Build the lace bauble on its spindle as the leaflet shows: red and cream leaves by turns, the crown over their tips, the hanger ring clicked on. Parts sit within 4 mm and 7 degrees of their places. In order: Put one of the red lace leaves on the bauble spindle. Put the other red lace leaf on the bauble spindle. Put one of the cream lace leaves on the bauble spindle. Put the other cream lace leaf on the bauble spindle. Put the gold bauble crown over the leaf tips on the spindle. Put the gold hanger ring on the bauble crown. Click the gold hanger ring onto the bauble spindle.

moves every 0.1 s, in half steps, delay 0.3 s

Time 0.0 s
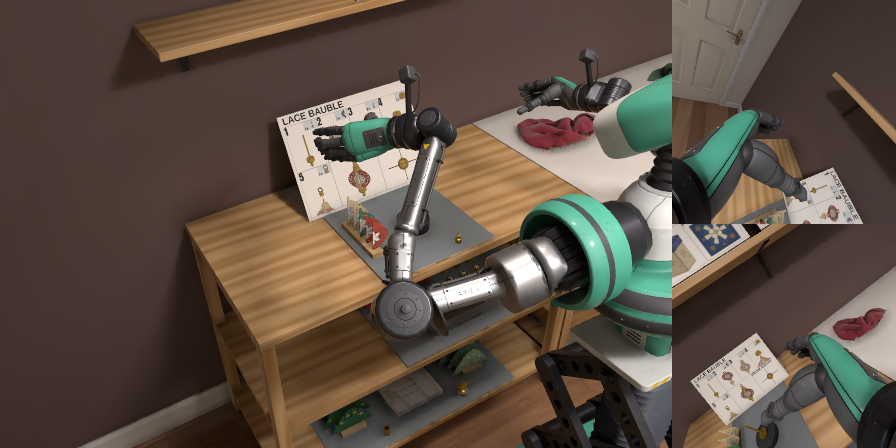C537 R602677596412542523527503596096t515488623i521606624m504606625r487607622l472604602e697716566 L496651531466531589592490538096t515512623i521394624m504394625r487393622l472396602e517686435

hold
R500494500 L502494499
R501484497e484504488 L501484497e499500511
R501470497e474502479 L501472497e500502519
R501460497e475488474 L501460497e502490520
R501454497e476478476 L501454497501500502500e503480522
R502446499e472472479 L502444499e502476527
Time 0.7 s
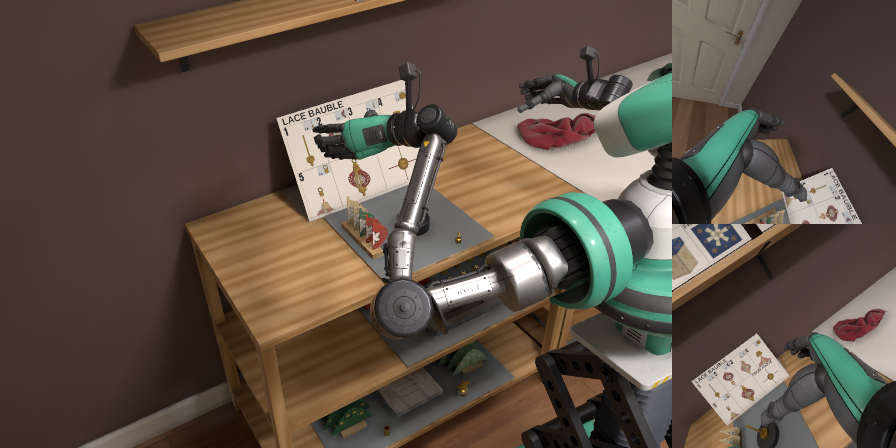C537 R602674596412542523527503596096t515488623i521606624m504606625r487607622l472604602e696716565 L496648531467531589592490538096t515512623i521394624m504394625r487393622l472396602e517686436

R500450500e477470480 L503448501e503476529
R498456501e485470480 L501456502e505476522
R500458500e488468481 L501458502e506476519
R500460500e492468482 L500460500e507476515
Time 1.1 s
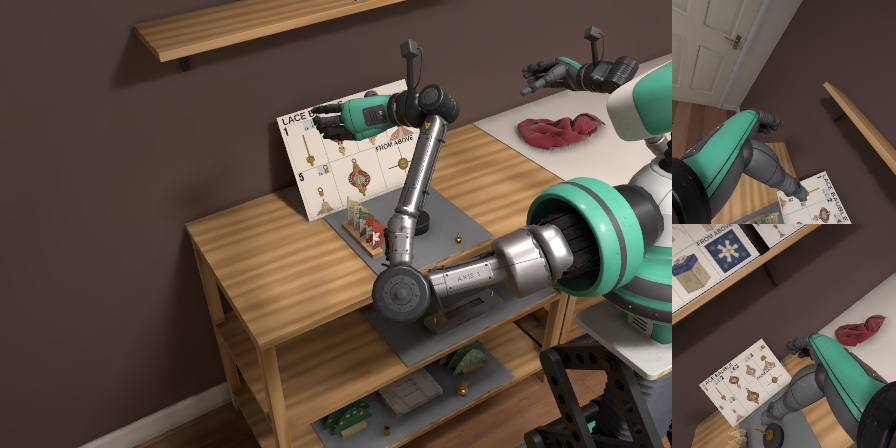C537 R602663596412542523526503596096t515488623i521606624m504606625r487607622l472604602e690712560 L496637530466531589592490538096t515512623i521394624m504394625r487393622l472396602e517682441

R500458500e488468483 L500458500e507474517
R500460500e490468482 L501460502e507474517
R501458502e488468483 L501458502e508474518
R501460502e488468483 L501458502e508476518
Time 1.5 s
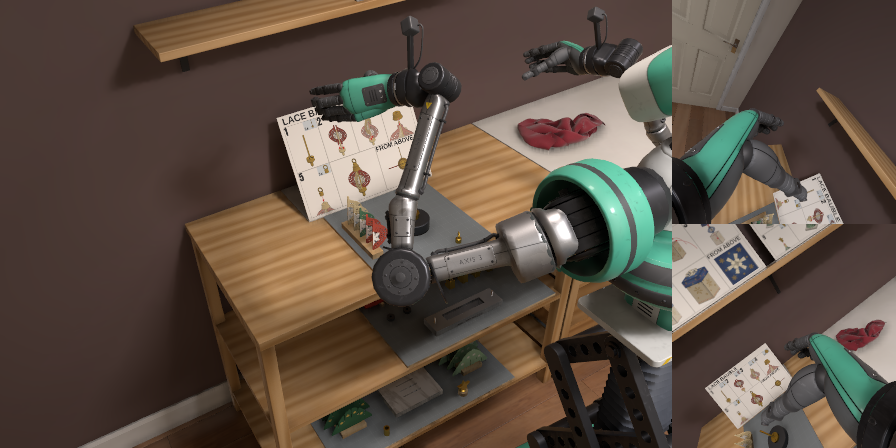C537 R602654596412542523527503596096t515488623i521606624m504606625r487607622l472604602e686704556 L496628530466531589592490538096t515512623i521394624m504394625r487393622l472396602e518677445

R498462501e490468482 L501460502e510476518
R500460500e488466483 L501460502e510476520
R500458500e484468482 L500458500e512476524
R500462500e481470481 L501460502e512480525
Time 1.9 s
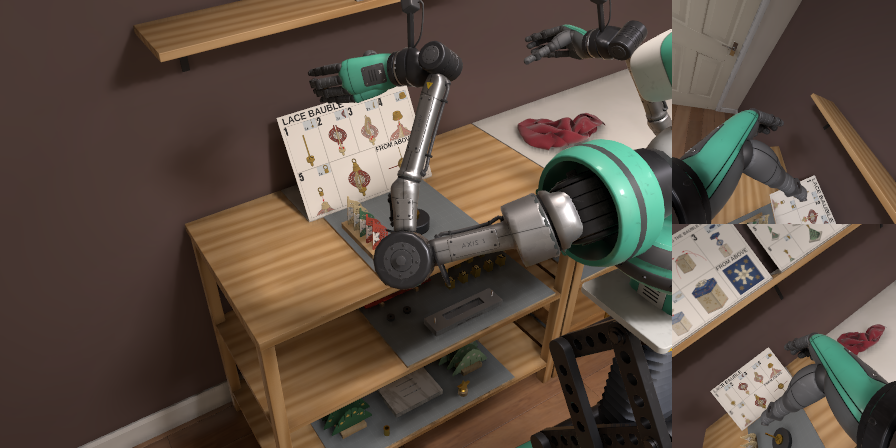C537 R602645596412542523527503596096t515488623i521606624m504606625r487607622l472604602e683697553 L496619531466531589592490538096t515512623i521394624m504394625r487393622l472396602e520671449

R499466503e480472477 L499464503e515484529
R501472502e485476473 L499470503e519490526
R500484500e483488474 L501482502e519502527
R500494500e481500481 Le517512526
